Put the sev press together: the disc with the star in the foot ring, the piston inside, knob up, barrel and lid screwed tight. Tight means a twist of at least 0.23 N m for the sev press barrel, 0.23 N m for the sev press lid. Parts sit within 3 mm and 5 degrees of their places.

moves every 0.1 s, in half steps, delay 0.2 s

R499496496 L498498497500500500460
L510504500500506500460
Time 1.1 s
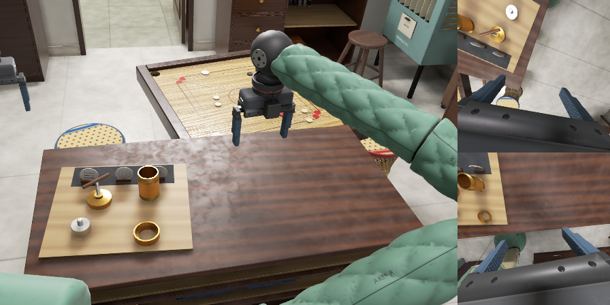C538 R525652453500600500594500534110e609613359 L369656470500600500406500466110e294620370

L531512505500518500460
R499498498 L558526512500534500460
L586540519500548500460e551526560
L604550523500558500462e565528569
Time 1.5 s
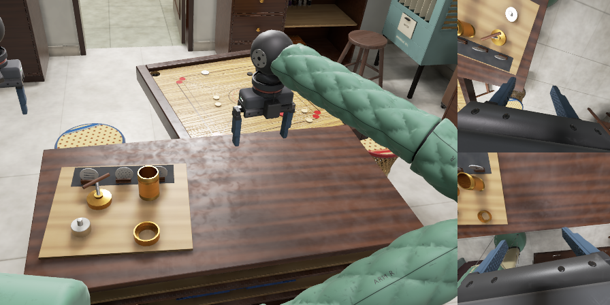C538 R525652452500600500594500534110e610613359 L376659472500600500402500479052e297622374

L609550524502562499500e569536571
L609552524502564499500e573546573
L609552524502564499500e579544571
L608550523500564500500e584544568
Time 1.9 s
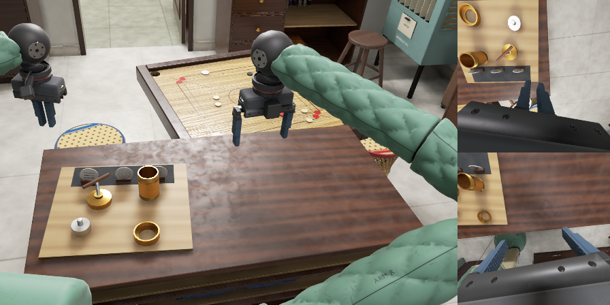C538 R525652453500600500594500534110e609613359 L399671478500600500403500524014e310628388

L609552524500564500500e590546566
L610552526502562499500e595544562
L608552526502562499500e598542557
L609552524502564499500e604546555
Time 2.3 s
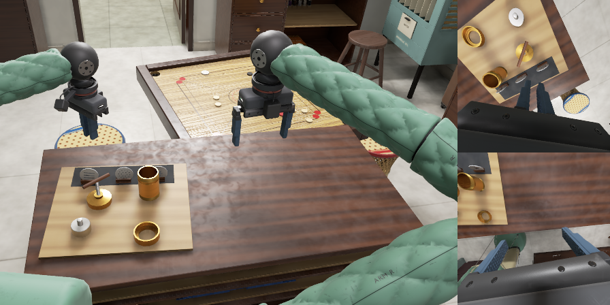C538 R525652453500600500594500534110e609613359 L423682484500600500425500566014e328636400

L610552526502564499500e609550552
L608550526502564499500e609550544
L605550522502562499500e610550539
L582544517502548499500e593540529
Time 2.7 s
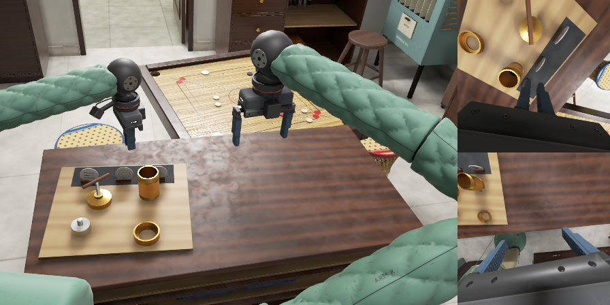C538 R525652453500600500594500534110e609612359 L447694490500600499463501593014e348644410

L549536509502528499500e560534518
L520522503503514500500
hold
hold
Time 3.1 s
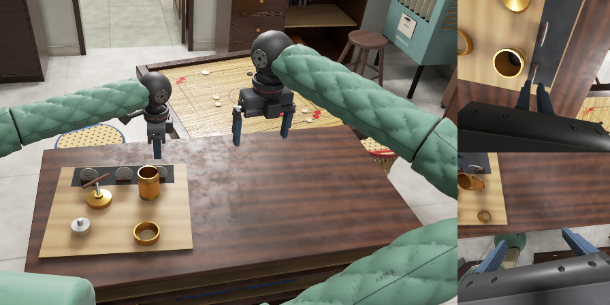C538 R525652453500600500594500534110e609612359 L459703493500600500488500599014e360650414

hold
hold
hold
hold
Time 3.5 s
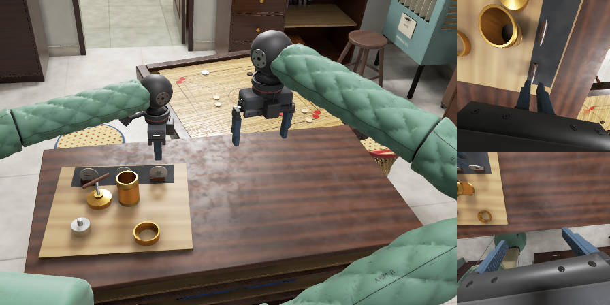C538 R525652452500600500594500534110e609612359 L459703493500600500488500599014e360650414

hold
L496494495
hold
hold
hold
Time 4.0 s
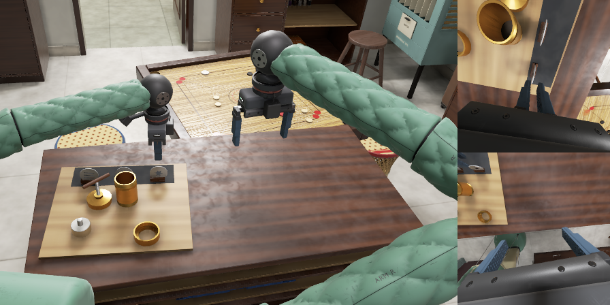C538 R525652453500600500594500534110e609612359 L459703493500600500488500599014e360650413

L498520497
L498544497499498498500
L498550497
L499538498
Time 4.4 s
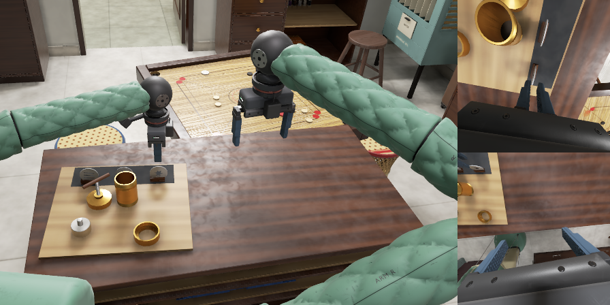C538 R525652452500600500594500534110e609612359 L459708493500600500487500599014e359653414

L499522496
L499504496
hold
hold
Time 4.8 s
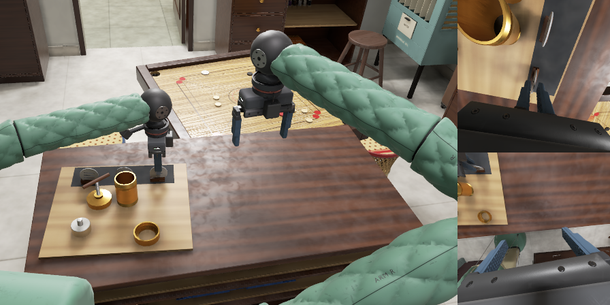C538 R525652453500600500594500534110e609612359 L459714493501600500487500599014e358657414

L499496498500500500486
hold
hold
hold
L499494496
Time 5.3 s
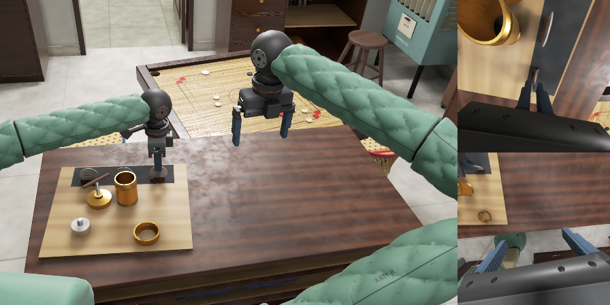C538 R525652453500600500594500534110e609612359 L459714493500600500487500599001e359657415

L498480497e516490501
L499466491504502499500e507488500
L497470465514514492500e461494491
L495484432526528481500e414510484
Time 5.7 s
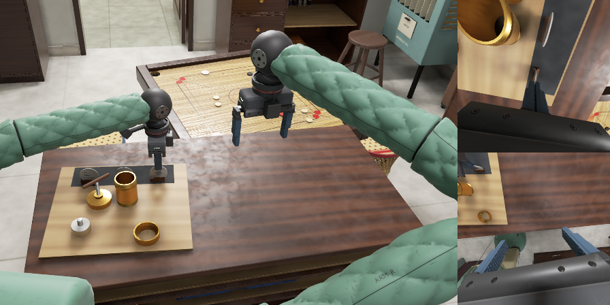C538 R525652453500600500594500534110e609612359 L459711493500600500487500599001e358654414

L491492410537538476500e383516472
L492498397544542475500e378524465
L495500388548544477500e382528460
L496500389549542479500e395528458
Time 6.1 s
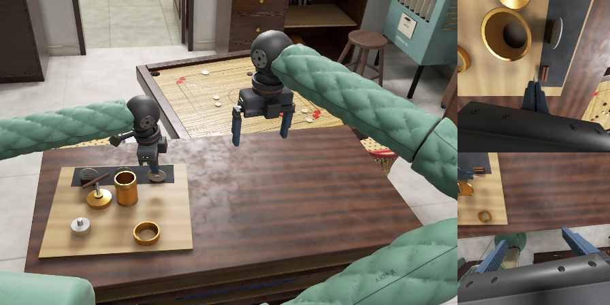C538 R525652452500600500594500534110e609612359 L458709478516597520508478597001e333655407

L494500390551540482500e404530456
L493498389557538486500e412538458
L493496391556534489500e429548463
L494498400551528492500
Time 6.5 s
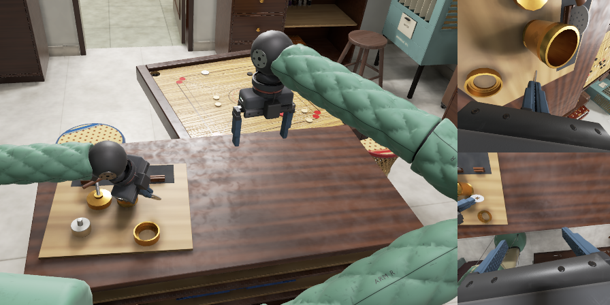C538 R525652452500600500594500534110e609613359 L457709455538580546529442576001e312660398

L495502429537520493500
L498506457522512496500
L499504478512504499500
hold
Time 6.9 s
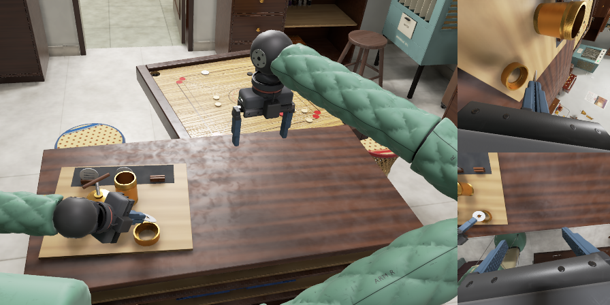C538 R525652452500600500594500534110e609613359 L456709437552559561536419547001e302669392

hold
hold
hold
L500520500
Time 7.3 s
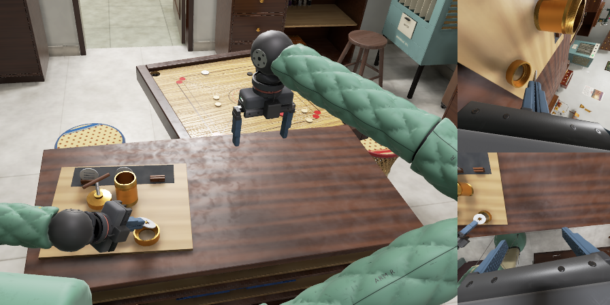C538 R525652453500600500594500534110e609613359 L456710435553557563537418544001e302670392

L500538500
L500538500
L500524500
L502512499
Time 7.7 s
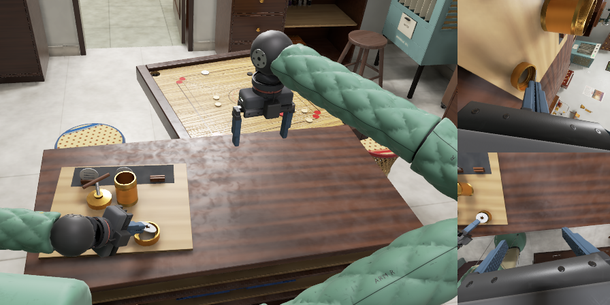C538 R525652453500600500594500534110e609613359 L456716436553557563537418544001e302676392

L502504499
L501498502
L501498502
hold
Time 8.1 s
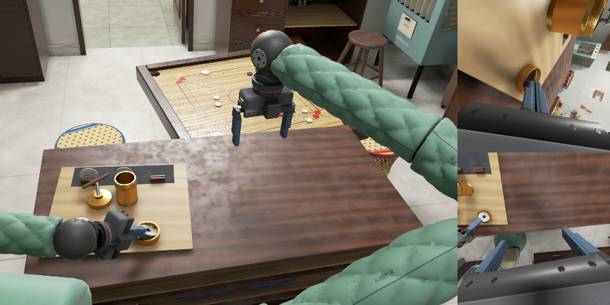C538 R525652452500600500594500534110e609613359 L456718436553557563537418544001e303678393

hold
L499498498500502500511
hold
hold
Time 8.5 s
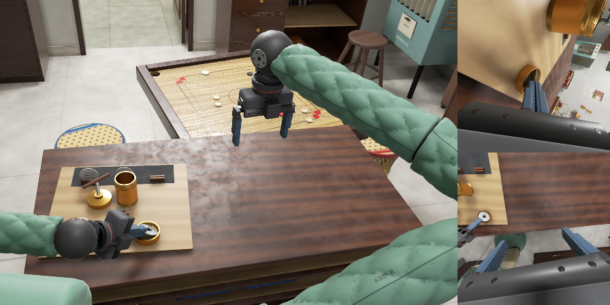C538 R525652453500600500594500534110e609613359 L457718437553557563537418544004e303677393

L500496497
L499494496
L491488487
L482480479
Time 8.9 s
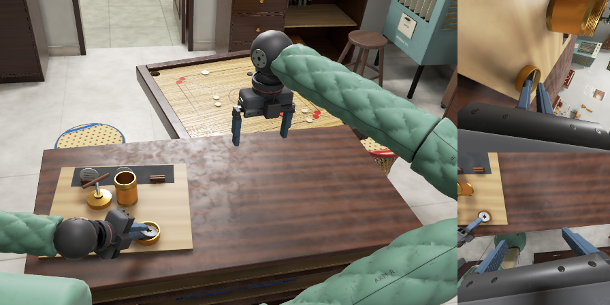C538 R525652453500600500594500534110e609613359 L457718436553557562537418544012e303677393

L480476475
L482478479
L488486484
hold
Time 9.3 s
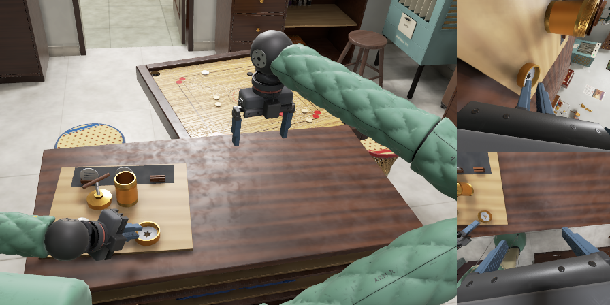C538 R525652452500600500594500534110e609613359 L453714432553557563537418543012e299674390

hold
hold
hold
hold
R484504499500484500468 L500496500505500506540
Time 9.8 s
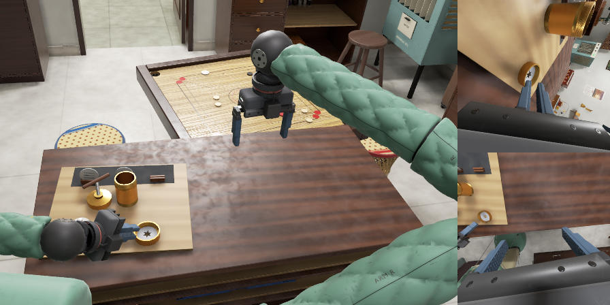C538 R525652453500600500594500534110e609613359 L453714432553557562537418544012e298674390

R468514504500466500500 L503494500509502513540
R447524509500444500500 L505494504516504523540e530452520
R429532512500426500500 L506494505521504532540
R421538513500416500500 L509492506526506543537
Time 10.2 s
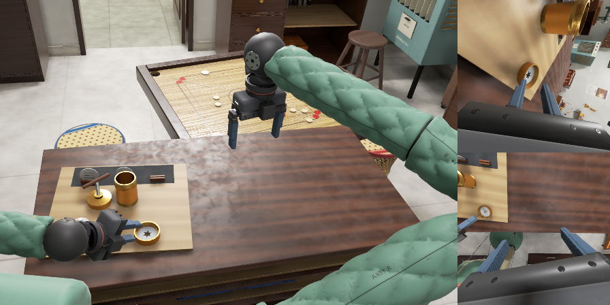C538 R519656454500600499583500555083e608613365 L453713432549558566546419538051e302668392

R418540513501414502500 L509492506531508549500
R416538514501410502500 L509488506532508554500
R413540514501408502500 L509488506531508556500
R413540514501408502500 L510490507528506559500
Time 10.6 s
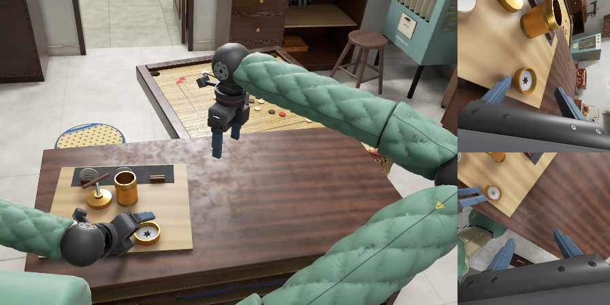C538 R502665458500600499533501594078e600610379 L455712434532557576573434518088e316649399

R415540512501412502500 L510492507526506556500e604404513
R415540512501412502500 L510494507523506555500
R415538515501410502500 L508498507520504552500
R415536515501410502500 L505504506515502541500
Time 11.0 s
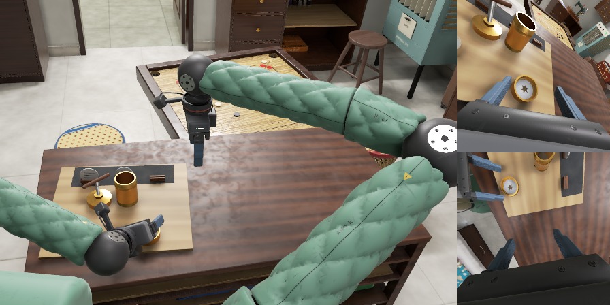C538 R483674461500600499467501594078e589607393 L458711437513550585595469503088e339628402

R413540514500410500500 L503512508511502532500
R415540515501412502500 L500518507507502520500
R413540516501410502500 L500520503504500509500
R415540515501410502500 L500520503502500506500
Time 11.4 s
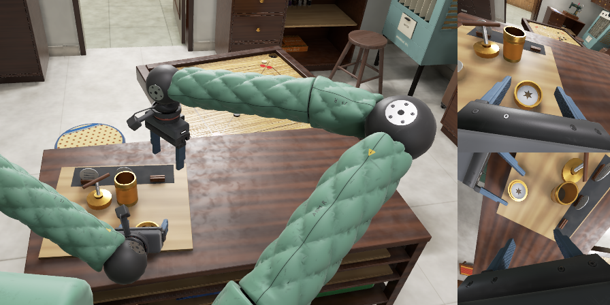C538 R465683465500600499415501553078e575606407 L459714439503544590600493500088e353620403

R416538514501410502500 L500520503502500506500
R421536513501414502500 L500522503
R425536513501420502500 L500520503502500503500
R446534507501444502500 L498516504501500504500
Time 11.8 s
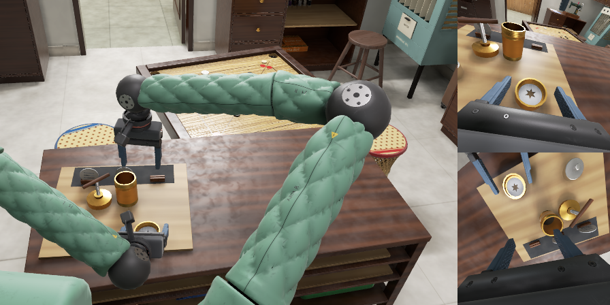C538 R448693469500600500401500489078e560608421 L459719440501543590600497500088e357622404

R468530504500468500500 L498514501501500504500
R487516499501486502500
R496502498501496502500 L500500497
hold
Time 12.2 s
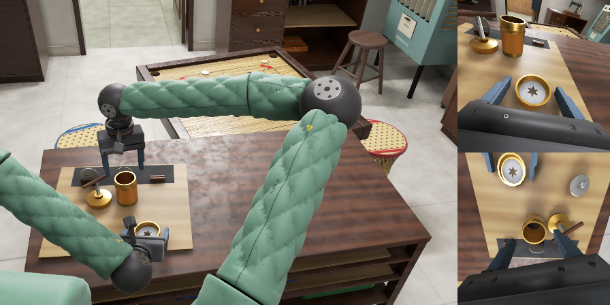C538 R440699470500600500408500461078e554611427 L458723441500543590600500500088e359624406

R498496497502500499500
hold
hold
hold
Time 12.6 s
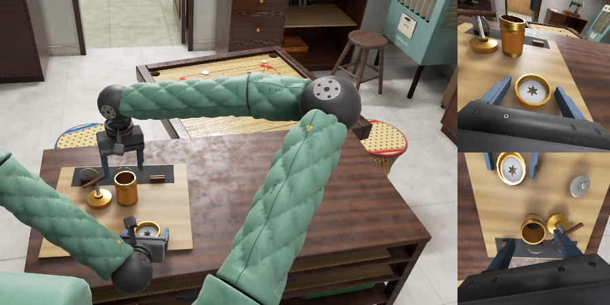C538 R439699470500600500408500461078e553610427 L458723441500543590600500500088e359624405

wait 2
R499496496 L500496497
R499494496
R499494496
L500498497
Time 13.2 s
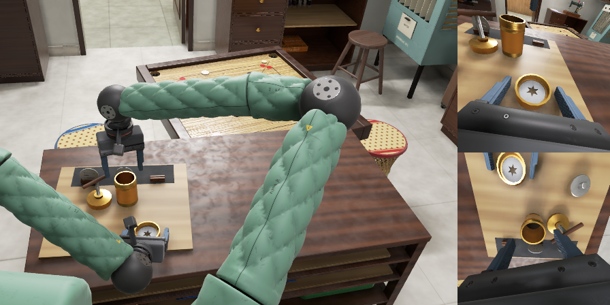C538 R440699470500600500408500461078e553610426 L459723441500543590600500500088e359624406

hold
hold
R499518498e496522515
R500540500
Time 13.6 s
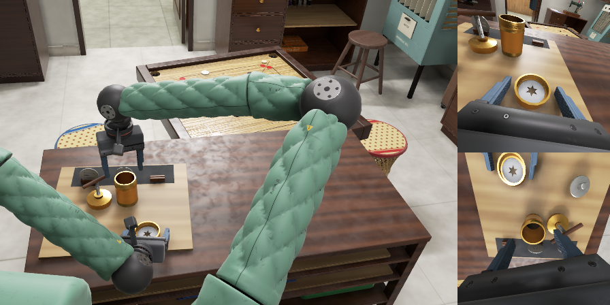C538 R440699470500600500408500461078e553610426 L459723441500543590600500500088e359624406

R502546499
R499536498 L499496498
R498518497500500500500
hold
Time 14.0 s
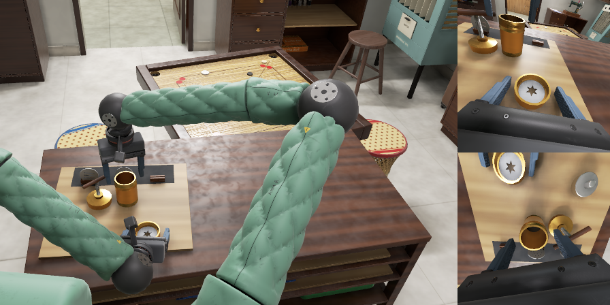C538 R440707470500600500408500461078e553614429 L459723441500543590600500500088e359624406

R499496496
hold
R499498498500500500460 L499498498500500500460
R499496498500500500460 L499498498500500500460
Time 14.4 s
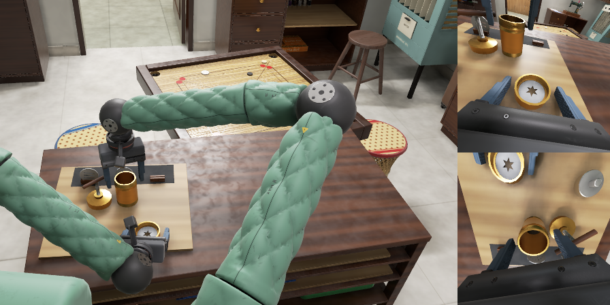C538 R440709470500600500408500461078e553614429 L459723441500543590600500500088e359624405

R499496498500500500460 L499496498500500500460
R499496498500500500460 L500496497500500500460
R498496497500500500490 L500496497502500499490
R498496497500500500490 L499496496502500499490
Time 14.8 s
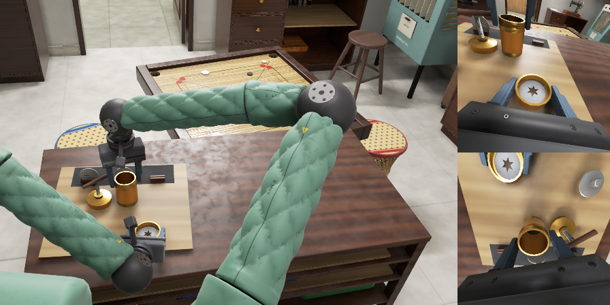C538 R440709470500600500408500461058e553614429 L459723441500543590600500500068e359624405

R498494497500500500490 L498496497500500500490
R500478497
R504462492500496500500
R520458463500476500500
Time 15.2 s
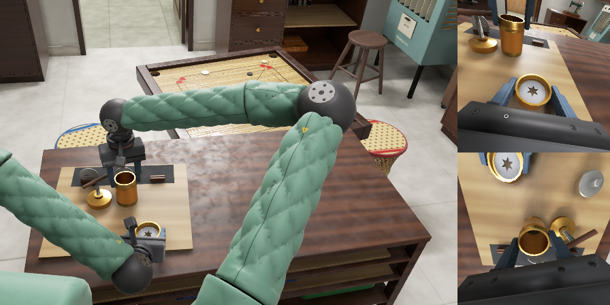C538 R440709470500600500408500461059e553614429 L459723441500543590600500500068e359624405

R538462430500456500500
R553470410500444500500
R559478400500438500500
R555484403500440500500e575540467
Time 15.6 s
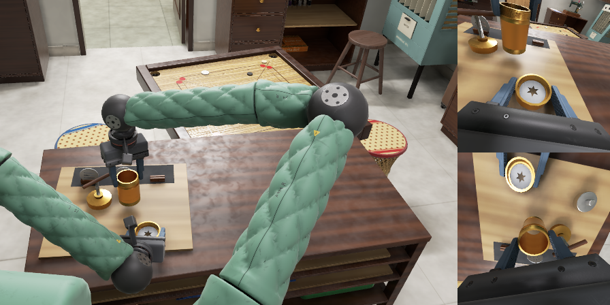C538 R446701461500600500419500441059e564615422 L459723441500543590600500500068e359624406

R550486412500444500500
R536498437499460498500
R517506463499478498500
R505504484499490498500
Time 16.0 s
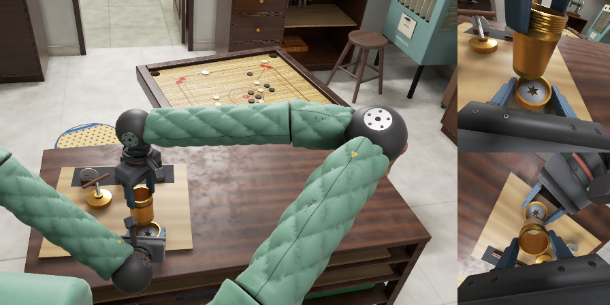C538 R457699442499600500450500413059e579621415 L459723441500543590600500500068e359624406

R501498494500496500500
hold
hold
hold
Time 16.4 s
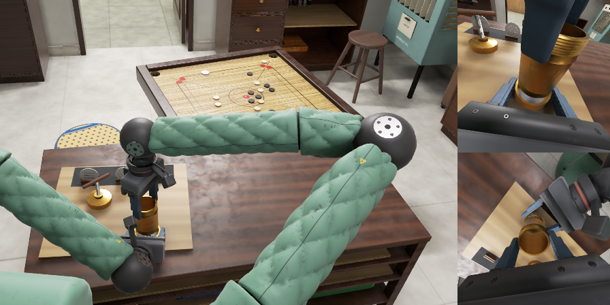C538 R459700439500600500457500410059e580622414 L458723441500543590600500500068e359624406

R499496496
hold
hold
R499504498
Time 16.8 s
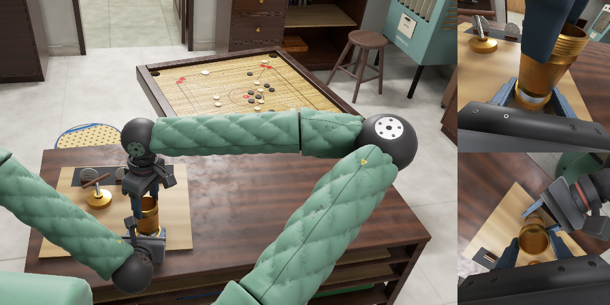C538 R459700439500600500456500410059e580622414 L459723441500543590600500500068e359624406

R499514496
R499516496
R500512497
R500510497
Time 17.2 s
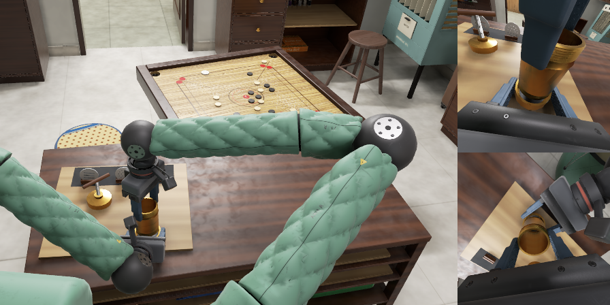C538 R459703438500600500456500410059e580623415 L459723441500543590600500500068e359624406

R498508497500506500500
R498502497500534500500
R498498497500564500500e495498504
R498498497500590500500
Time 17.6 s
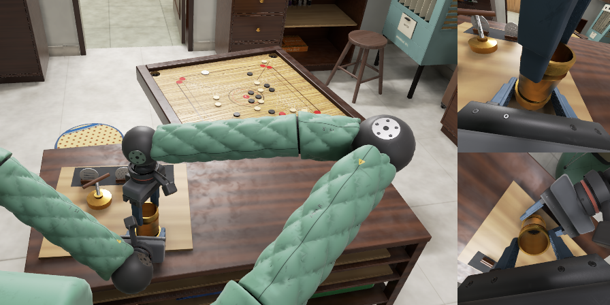C538 R459705438500600500453500412059e579622415 L459723441500543590600500500068e359624406

R498498497500604500500
R498498497500610500500e490482497
R498498497500612500500
R498498497500616500500
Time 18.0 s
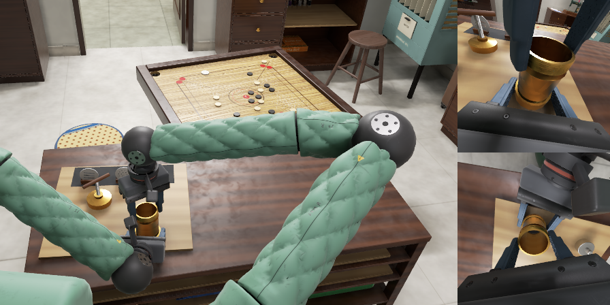C538 R459705438500600500408500461059e578618414 L459723441500543590600500500068e359624406

R498498497500614500500e485476496
R498498497500612500500
R498498497500616500500
R499498498500616500500e482472496
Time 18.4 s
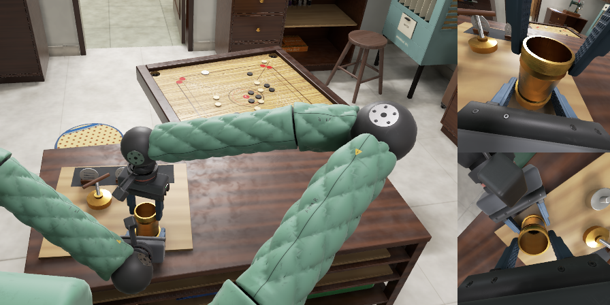C538 R459705438500600500410500544059e575612411 L459723441500543590600500500068e359624406

R499498498500616500500
R499498498500614500500
R499498498500614500500
R499498498500614500500
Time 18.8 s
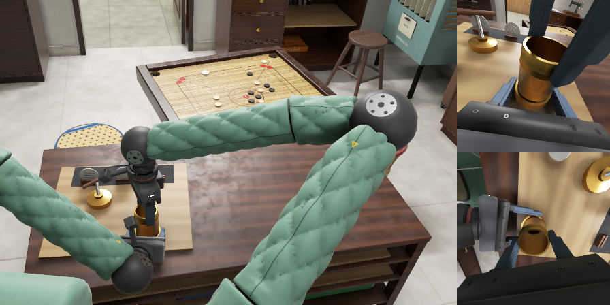C538 R459706439500600500474500597059e572603408 L459723441500543590600500500068e359624406

R499496498500614500500
R499496498500616500500
R499496498499618498500
R500496497499618498500
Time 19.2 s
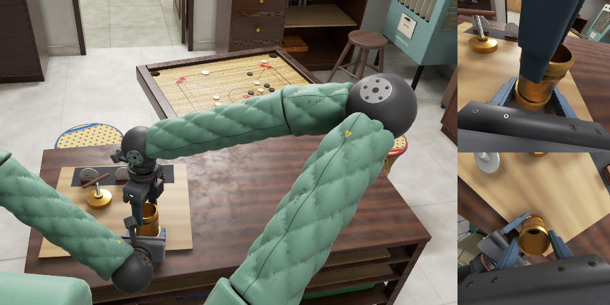C538 R459706439500600500556500583059e565592404 L459723441500543590600500500068e359624406

R500496497500618500500
R500496497500618500500
R500496497500620500500
R500496497500618500500
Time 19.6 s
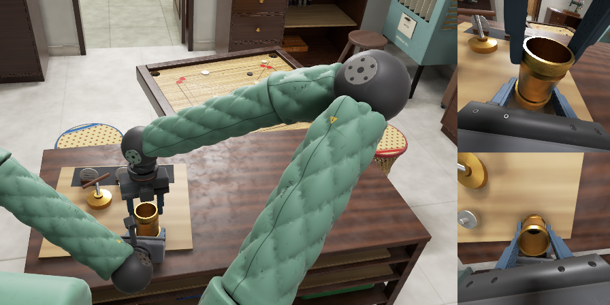C538 R459706439500600500600500509059e555579397 L459723441500543590600500500068e359624406

R500496497500616500500e456472490
R500496497499612498500e485498506
R502496496500610500500e497508512
R502496496500606500500e499510513
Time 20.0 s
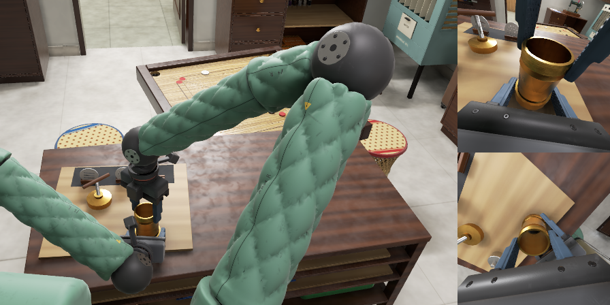C538 R459706439500600500571500429059e546571392 L459723441500543590600500500068e359624406

R499496496499600498500e515524524
R498496494499586498500e536544536
R499496496500554500500e534540532
R500496497500520500500
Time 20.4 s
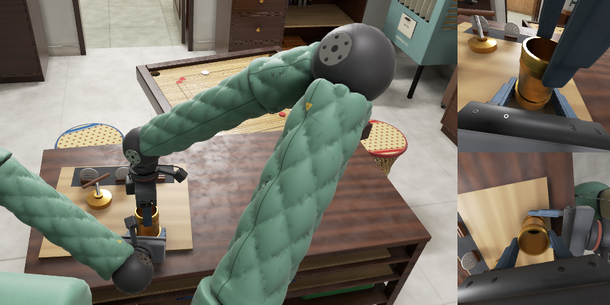C538 R459706439500600500503500400059e550574394 L459723441500543590600500500068e359624406

hold
L498496497502500499500
hold
R500496497500500500511
